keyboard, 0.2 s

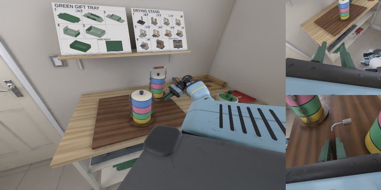R 166 405 596, -79 56 -24, -29 0 96, 15. L -356 125 -87, 30 49 82, 77 39 -51, 36. Base. Head -56 32. Camera 484, 0 53 85, 100 0 0

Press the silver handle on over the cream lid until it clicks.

R> a8 r23 s6 k5 l2 x14
